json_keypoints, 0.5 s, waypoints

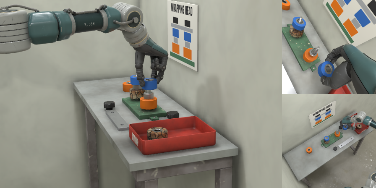R 477 -499 129, -1 0 -100, 99 17 -1, 39, tips 15 18 124, 24 71 126, 6 72 126, -10 40 59, -21 40 53. Base. Camera -349 -1557 455, 58 77 -26, 79 -61 -3
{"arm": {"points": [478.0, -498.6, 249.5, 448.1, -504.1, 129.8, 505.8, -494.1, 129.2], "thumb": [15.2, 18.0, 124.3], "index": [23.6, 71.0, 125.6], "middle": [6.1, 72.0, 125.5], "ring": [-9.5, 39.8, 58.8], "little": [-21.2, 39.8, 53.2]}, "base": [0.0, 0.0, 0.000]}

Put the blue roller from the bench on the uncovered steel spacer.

{"arm": {"points": [522.6, -437.3, 271.0, 499.9, -441.3, 151.3, 543.0, -433.9, 150.8], "thumb": [17.1, 36.1, 120.4], "index": [22.6, 62.3, 123.8], "middle": [6.1, 63.0, 122.5], "ring": [-10.5, 41.4, 56.9], "little": [-21.3, 41.3, 51.5]}}
